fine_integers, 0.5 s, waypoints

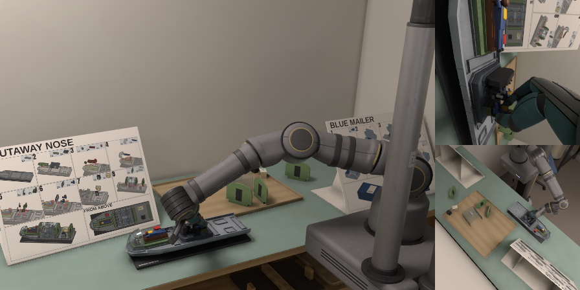R 356 391 80, 9 -72 -69, 100 9 3, 4, tips 13 27 104, 13 51 105, 6 37 56. Base. Camera -670 864 710, 84 -42 -34, -44 -90 2
35603,39103,7977,16564,17854,-6785,399,1311,2746,10386,1302,5071,10532,554,3740,5566,0,0,0

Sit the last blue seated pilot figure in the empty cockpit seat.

35670,38955,7333,16596,17820,-6858,0,1377,3182,10279,1409,4676,10411,549,3750,5503,0,-17,-1
